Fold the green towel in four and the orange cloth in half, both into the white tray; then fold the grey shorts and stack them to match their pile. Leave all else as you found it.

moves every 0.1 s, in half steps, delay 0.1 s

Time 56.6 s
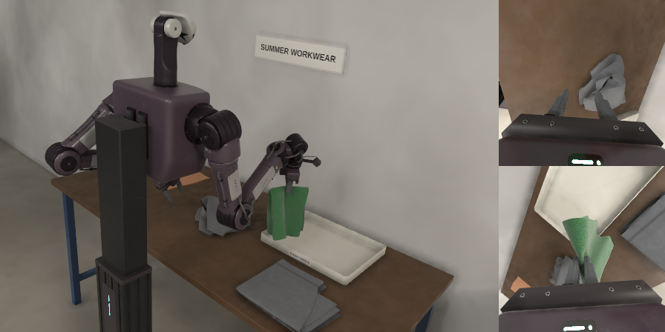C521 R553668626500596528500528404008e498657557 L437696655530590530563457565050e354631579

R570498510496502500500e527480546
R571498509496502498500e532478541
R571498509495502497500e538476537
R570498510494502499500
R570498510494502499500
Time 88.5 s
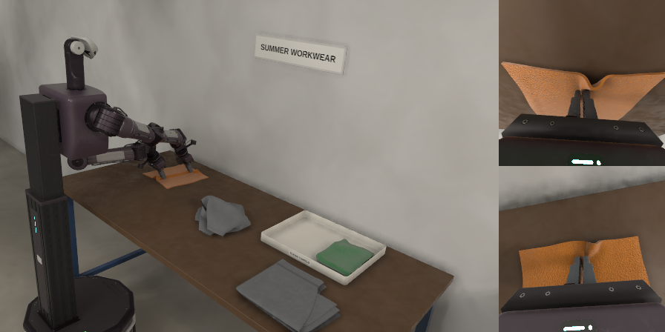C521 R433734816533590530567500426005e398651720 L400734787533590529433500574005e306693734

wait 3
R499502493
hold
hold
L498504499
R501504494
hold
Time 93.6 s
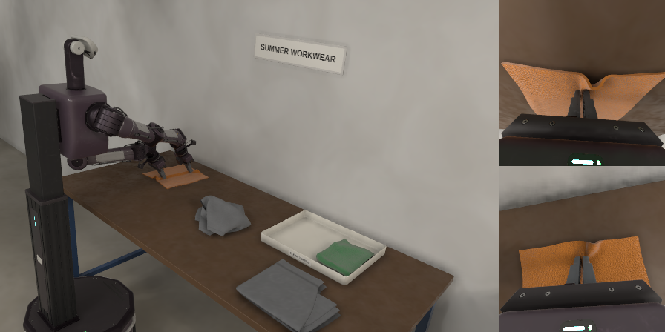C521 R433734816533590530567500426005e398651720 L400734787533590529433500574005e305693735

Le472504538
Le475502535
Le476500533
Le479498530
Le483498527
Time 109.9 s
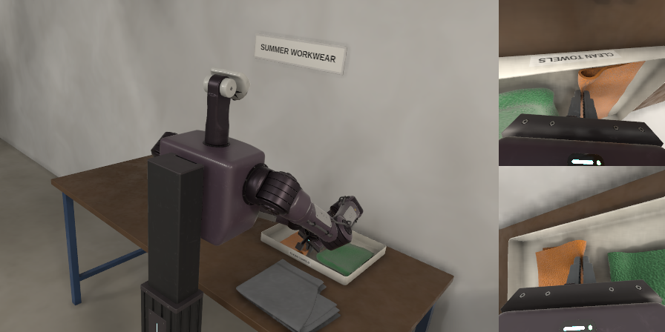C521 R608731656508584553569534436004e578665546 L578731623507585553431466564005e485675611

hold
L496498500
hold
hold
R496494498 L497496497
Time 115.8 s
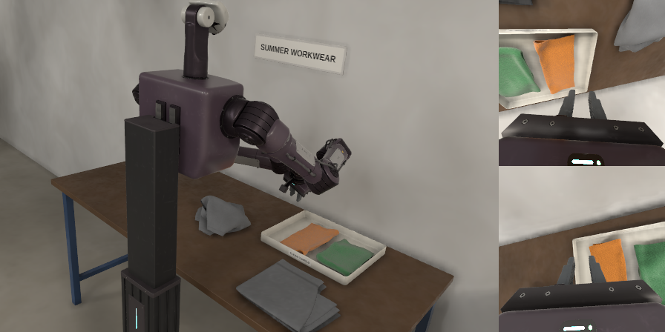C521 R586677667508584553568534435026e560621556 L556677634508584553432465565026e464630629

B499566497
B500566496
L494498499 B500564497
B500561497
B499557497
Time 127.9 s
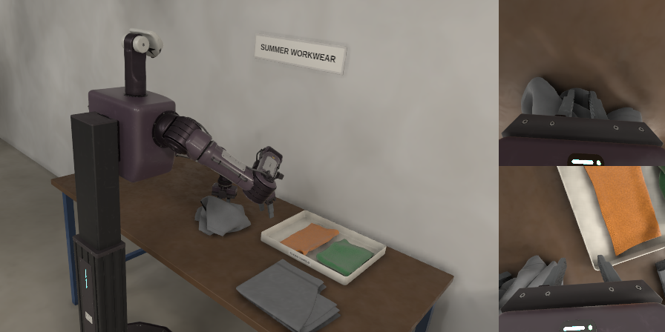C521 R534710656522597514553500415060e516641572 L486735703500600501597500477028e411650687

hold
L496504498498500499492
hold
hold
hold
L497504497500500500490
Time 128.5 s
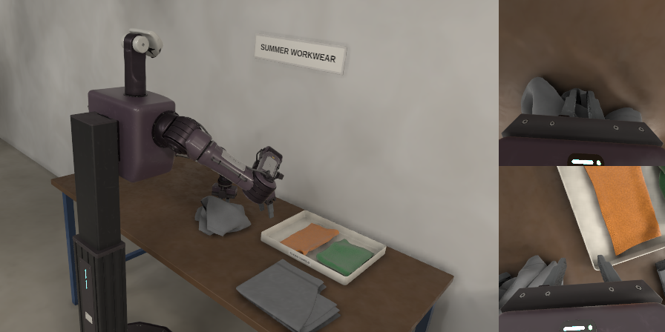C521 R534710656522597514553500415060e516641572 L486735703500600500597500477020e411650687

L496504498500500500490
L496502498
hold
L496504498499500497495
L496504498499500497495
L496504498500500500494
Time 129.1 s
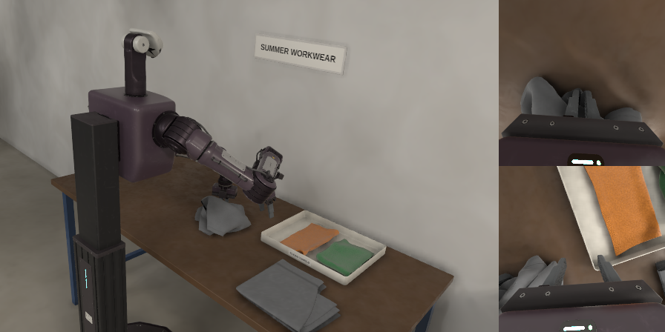C521 R534710656522597514553500415060e516641572 L486735703500600500597500477011e411650687

L496504498500500500500
hold
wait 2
L496506498
hold
L495504497
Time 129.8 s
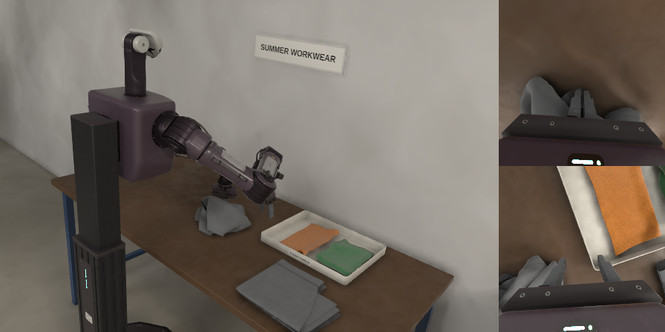C521 R534710656522597514553500415060e516641572 L486735703500600500597500477004e411650687

hold
hold
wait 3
L496506498
hold
hold
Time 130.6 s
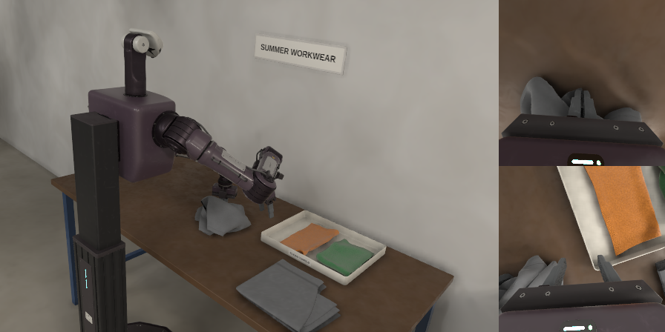C521 R534710656522597514553500415060e516641572 L486735703500600501597500477004e411650687

L496504498
hold
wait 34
L496498500
L497492503
L497482507
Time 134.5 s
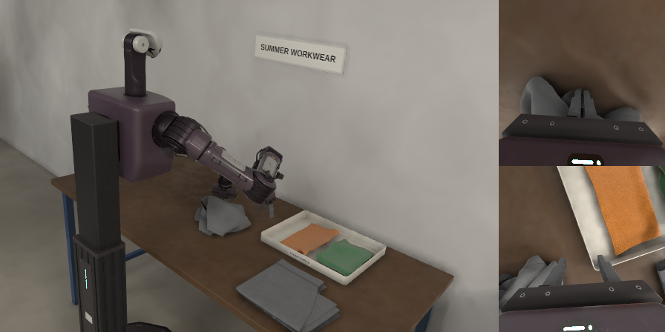C521 R534710656522597514553500415060e516641572 L486735703500600500597500477004e411650687

L498470510
L499466511498500499500
L499466513
L497466512
L497470512
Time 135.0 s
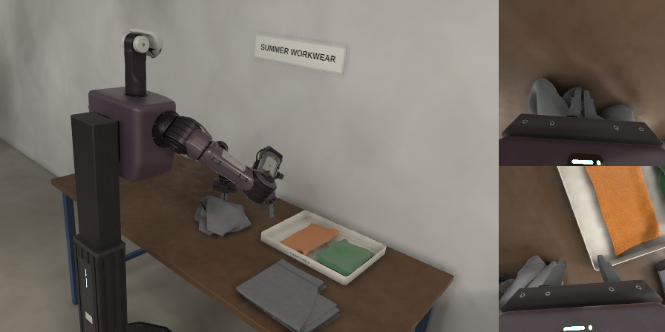C521 R534710656522597514553500415060e516641572 L486728706500600499597500477003e412648689

L498476510
L497482505
L497488503
hold
hold
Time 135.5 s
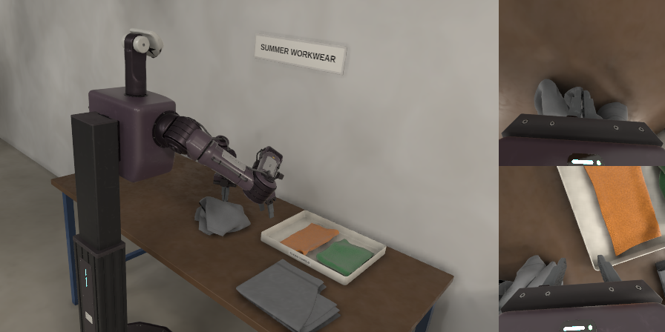C521 R534710656522597514553500415060e516641572 L487723708500600499597500477003e412646690

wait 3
R498494499 L496494498
R498482499e499486506 L496482498e503482499
R497466501e499468506 L496466498e503464499
R496454500e499458506 L496454498e504454500
R496446498e501458507 L495448497e504452500
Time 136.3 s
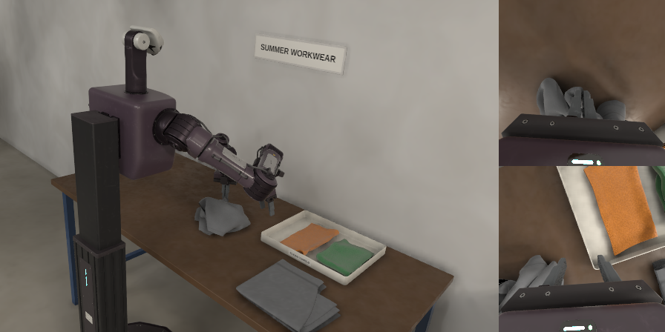C521 R534706656522597514553500415060e516638572 L487719708500600499597500477003e412643690

R496448498e501458507 L495448497e505452503
R496460500e499462506 L496458498e504454500
R496462498e499462506 L496460500e504456500
R498460499e499462506 L496460498e504456500
R498460499e499462506 L496460498e504456500
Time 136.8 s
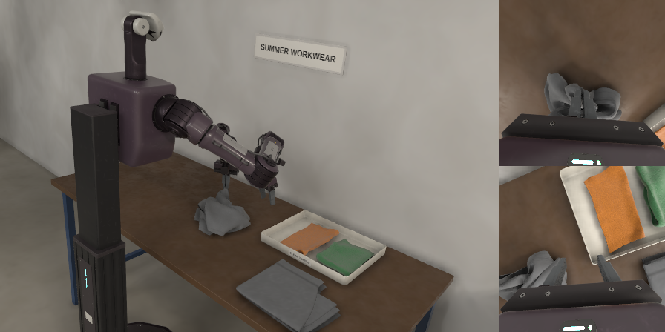C521 R534693656522597514553500415060e516626572 L486706708500600499597500477003e412631690

R496460500e499462506 L496460498e504456500
R496460500e499462506 L496458500e504456500
R496464500e497462505 L496464500e504456500
R496478498e498472504 L495478497e503464499
hold
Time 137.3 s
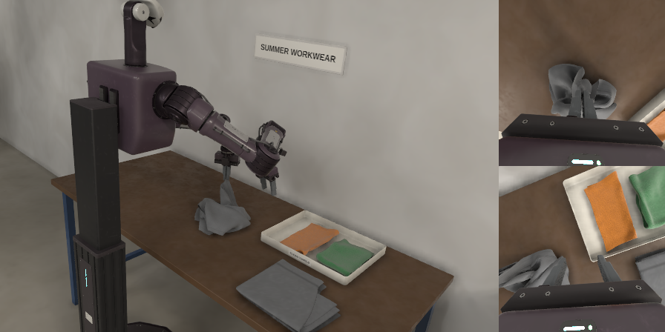C521 R534683656522597514553500415060e516615572 L487696708500600499597500477003e412620690

hold
hold
hold
hold
L496496498e506488505
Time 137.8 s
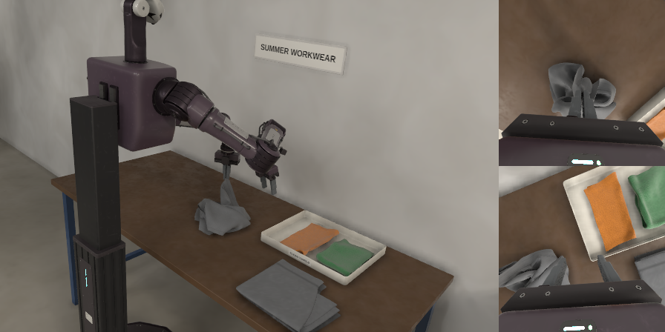C521 R534682656522597514553500415060e516614572 L487695708500600499597500477003e412619690

Le510478511
Le513468515
Le515466516
Le513466515
Le515468511
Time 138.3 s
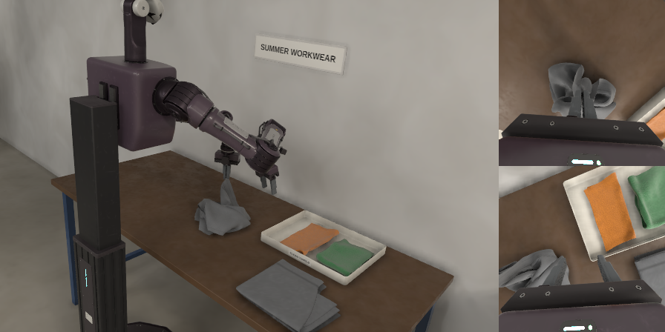C521 R534682656522597514553500415060e516614572 L487695708500600500597500477003e414614693

Le514468509
Le515470507
Le515470505
Le516470503
Le517468501
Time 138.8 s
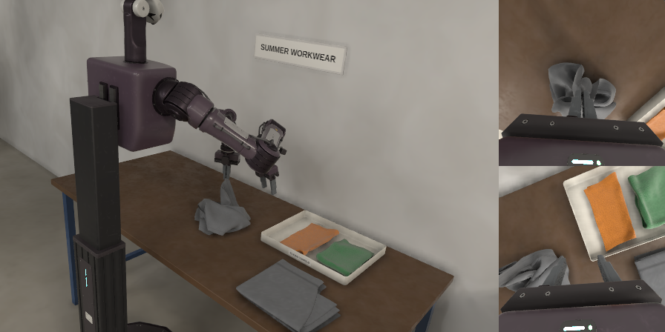C521 R534682656522597514553500415060e516614572 L487695708500600499597500477003e416605697

Le515470500
Le516472499
Le516472499
Le514470498
Le515472496
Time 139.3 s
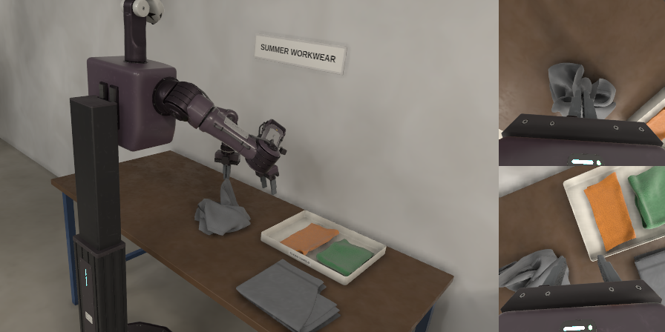C521 R534682656522597514553500415060e516614572 L487695708500600499597500478003e418599699

Le516472494
Le514472493
Le512474492
R494496499501496498500 L494488499501496498500
R490492498504492495500e506488492 L492476498500494496500
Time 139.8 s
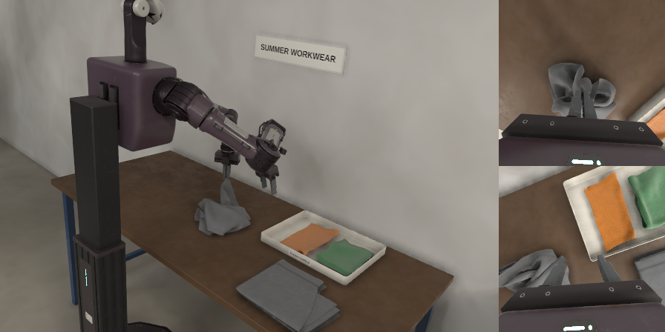C521 R534682656522597514553500415060e516614572 L487695708500600499597500478003e420591700

R488488497505490494500e511480481 L488464501499490493500e478476527
R486484498508486493500e506484477 L488454503500486491500
R482484496509484491500e503490470 L488448501501484489500
R481484493510482489500 L488444501501482489500
R482484496510482489500 L488442503499482488500
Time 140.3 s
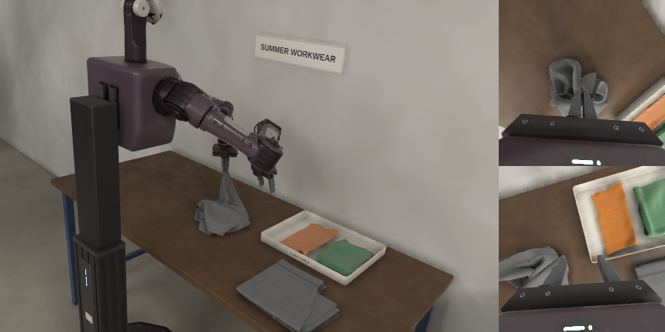C521 R531679655526594522562501422060e518610565 L485685709507600500599493488003e412583709

R482486496509482491500 L490442502499482488500
R481484498509482491500e494496466 L489442504499480488500
R481484498510482489500 L489444504499480488500
R484486497510482489500 L488444503501482489500
R482488496510482492500 L488444503501484487500
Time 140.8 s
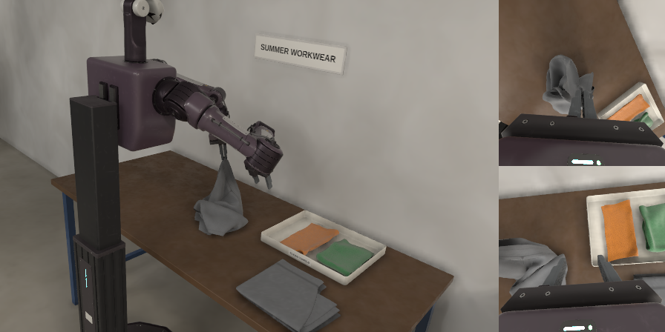C521 R527675654530589535575501434060e517607555 L483670710518598502598482507003e400577717

R482486496510484493500 L490444502504484486500
R482486496509486495500 L490446502505484485500
R484488497511486496500 L491446505505484485500
R481490498511484496500 L491446505505484485500
R481488498509484495500 L489448504507484485500e475480506
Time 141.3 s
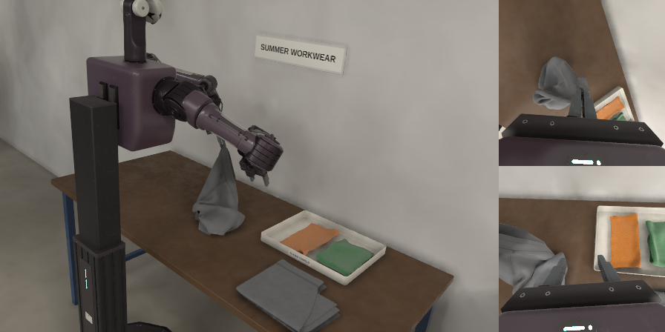C521 R523672654529583547584501446060e516601545 L481655711530595509593469521003e389573721

R482488496509486495500 L489446504508484484500e473476505
R484488497509486495500 L489448504506484483500e473484505
R482488496508484497500 L489446504505484485500
R481490498510486498500 L489446504507484485500e479478502
R481490498511486496500 L489446504507484485500e485474500
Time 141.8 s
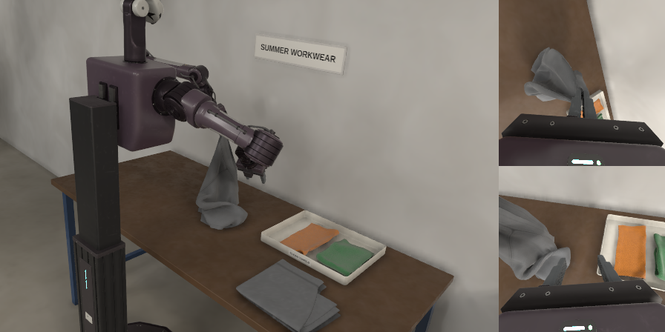C521 R518669653524577559592502460060e514594537 L478639712542588522582453533003e380566723

R482490496509486495500 L489446504505484485500e480476500
R482490496509486495500 L489444504506484483500
R481488498511484496500 L489442504508484484500
R480488495509484495500 L488442503507484485500
R480490495509486495500 L489440504507486485500
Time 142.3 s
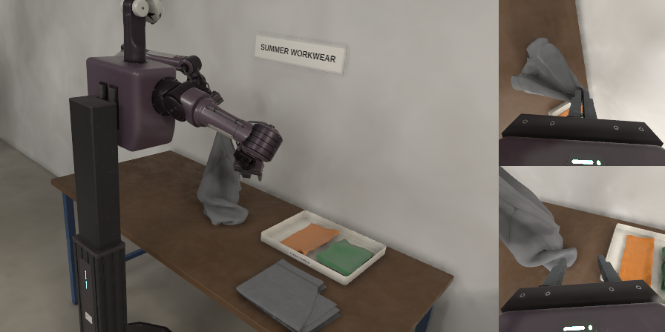C521 R514667652518571569597501474060e513588533 L476624713551579534568439542003e375560722

R479490497511486496500 L489438504507486485500
R478488496510482498500 L489434504509488486500e491460491
R476488495509480500500 L489430504510490487500e488438483
R476490495506480501500 L490428502510492487500e488436479
R474490495506482501500 L490428502510492489500e488442479
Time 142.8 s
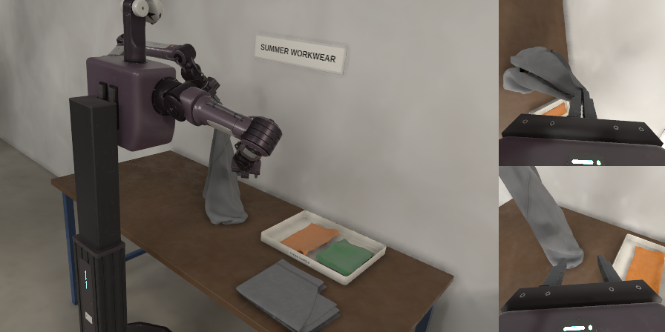C521 R509664651509565576599501488060e512585531 L475609715555570545555429544003e373551720

R476490495507482499500 L488430503510494489500e485442475
R476492495509482500500 L489430506510494489500e483440470
R475490497509482500500 L489428504510492489500e486446469
R473490496506482501500 L489428504510492489500e486450469
R476490495506482501500 L489428504510494489500e484456468
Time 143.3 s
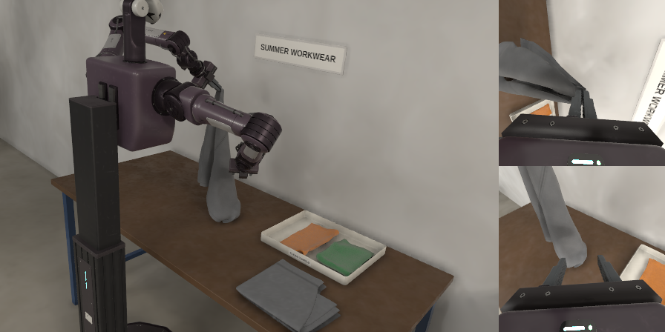C521 R503662650495559581600501506060e511581529 L473590716559560554544420540003e368535713

R478490496506482501500 L489428504510494489500e483456466
R475490497506484501500 L490434502509494491500e487464470
R478490496507486499500 L490438502509494491500e492476479
R482494496504488500500 L490450502508494493500e491480481
R486496498503492499500 L492462503504496495500e491476476
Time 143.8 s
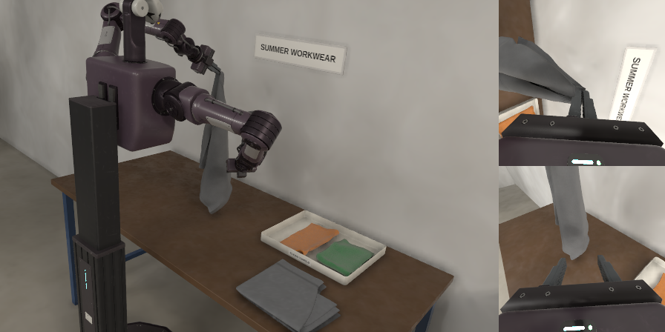C521 R497660649482554582598500522060e511580529 L471571717560549563534413536003e364524704

L496478500e494484484
R494498499500498500500 L496492500501500498500e498494495
hold
L496498500
hold
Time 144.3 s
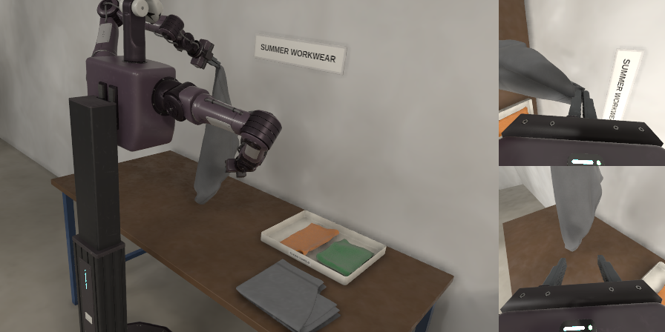C521 R495659649478553582597500526060e511580529 L471566717560547565532412534003e362520701

hold
L495498497
hold
hold
hold
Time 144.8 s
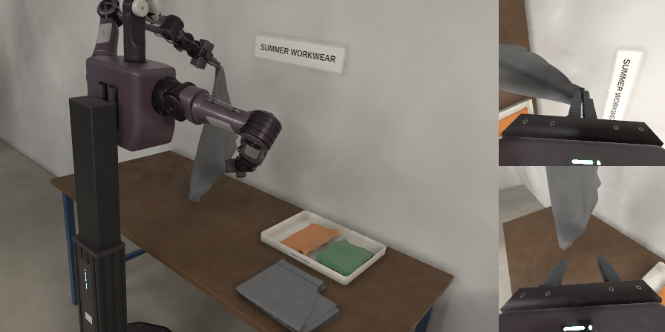C521 R495659649478553582597500526060e511580529 L470567717560547565532412534003e362520701

hold
hold
hold
L495498497
hold
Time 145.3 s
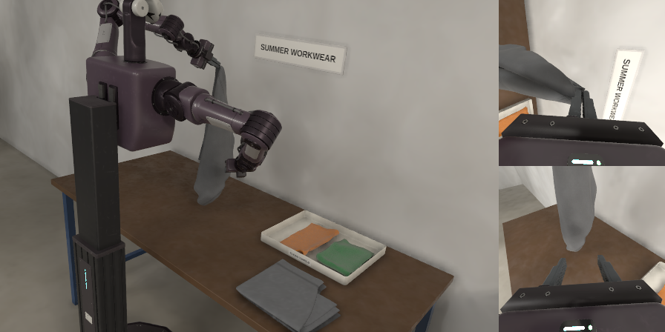C521 R495659649478553582597500526060e511580529 L470567717560547565532412534003e362520701

hold
hold
hold
hold
hold
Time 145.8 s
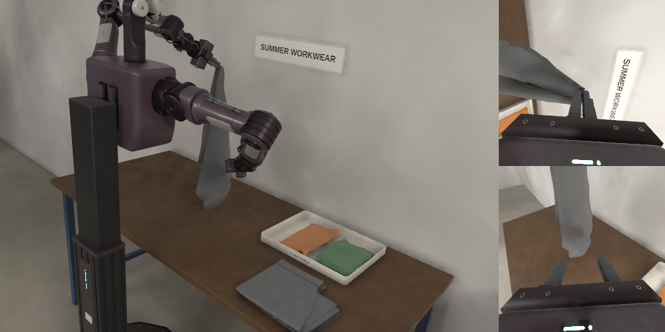C521 R495659649478553582597500526060e511580529 L470567717560547565532412534003e362520701

hold
hold
hold
hold
hold
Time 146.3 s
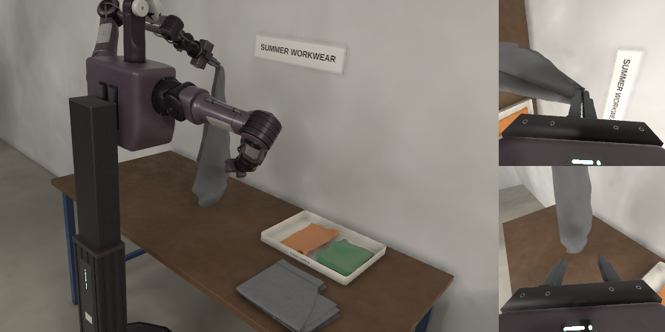C521 R495659649478553582597500526060e511580529 L470567717560547565532412534003e362520701

hold
hold
hold
hold
hold
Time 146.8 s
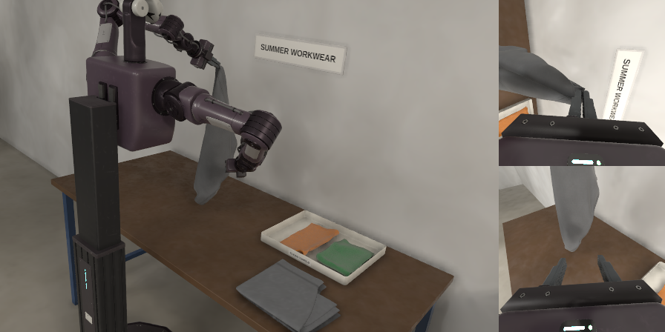C521 R495659649478553582597500526060e511580529 L470567717560547565532412534003e362520701

hold
hold
hold
hold
hold
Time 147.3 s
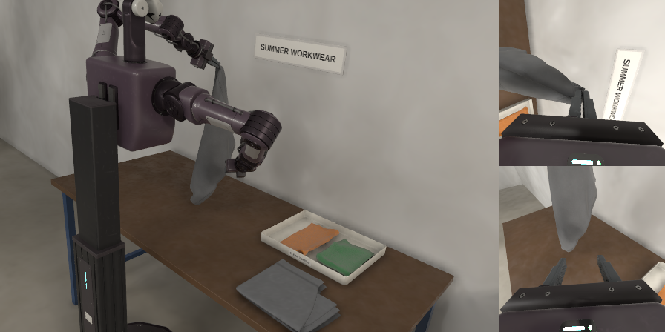C521 R495659649478553582597500526060e511580529 L470567717560547565532412534003e362520701

hold
hold
hold
hold
hold
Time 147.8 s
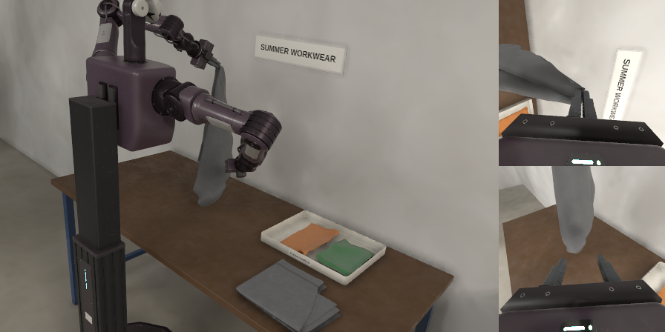C521 R495659649478553582597500526060e511580529 L470567717560547565532412534003e362520701

hold
hold
hold
hold
hold
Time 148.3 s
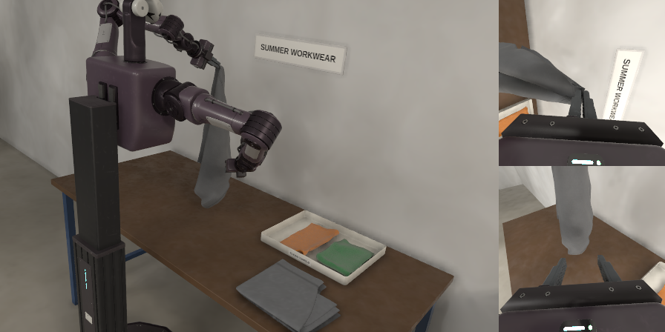C521 R495659649478553582597500526060e511580529 L470567717560547565532412534003e362520701

hold
hold
hold
hold
hold
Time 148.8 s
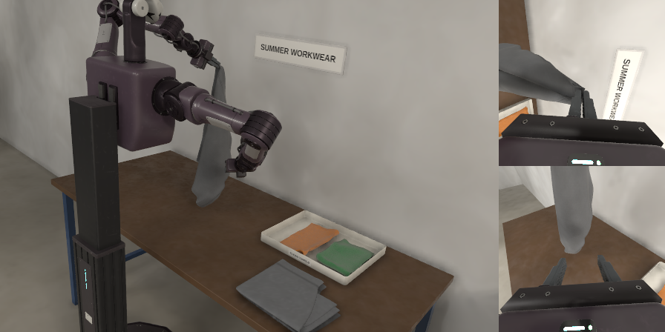C521 R495659649478553582597500526060e511580529 L470567717560547565532412534003e362520701

hold
hold
hold
hold
hold
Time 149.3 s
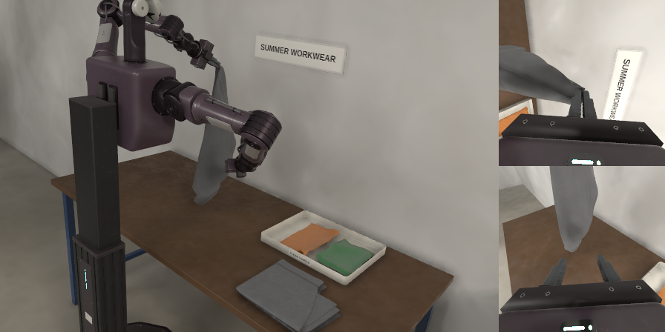C521 R495659649478553582597500526060e511580529 L470567717560547565532412534003e362520701

hold
hold
hold
hold
hold
